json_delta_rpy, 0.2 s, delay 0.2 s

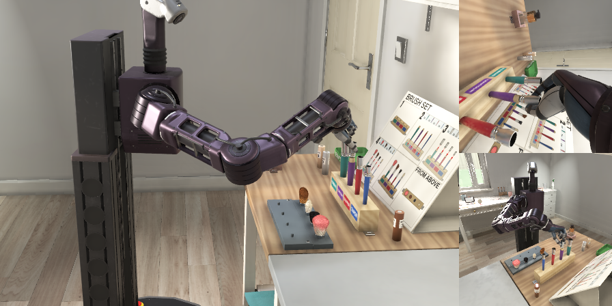R 596 -103 168, 62 16 -77, -23 97 2, 7, tips 13 25 104, 13 53 106, 6 37 56, -8 34 50, -18 34 46. Base. Camera 351 -1564 637, -5 95 -32, 100 6 1

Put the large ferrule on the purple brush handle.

{"arm": {"position": {"x": 0.0, "y": -0.4, "z": -6.5}, "grip": 0.00}}
